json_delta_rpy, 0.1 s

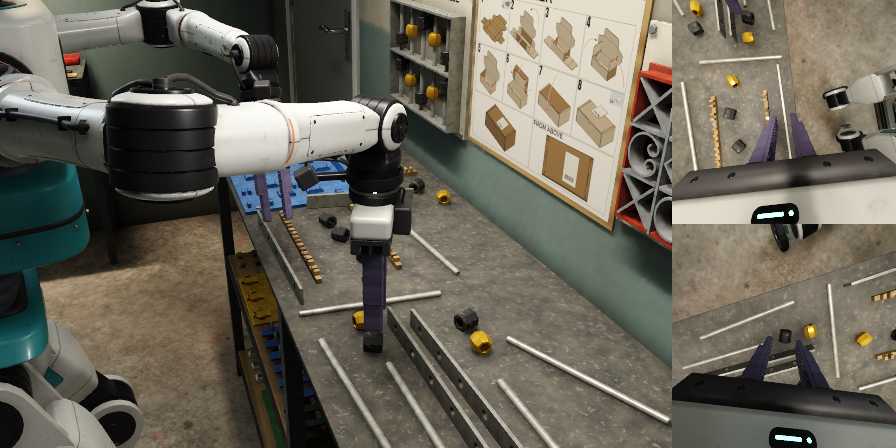R 445 -401 66, 0 0 -100, 58 82 0, 42. L 425 -110 99, -5 -33 -94, -99 15 0, 24. Base. Camera 73 -1041 552, 40 81 -43, 89 -45 -2

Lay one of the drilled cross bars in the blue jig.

{"left": {"position": {"x": 0.2, "y": 0.5, "z": -6.2}}}
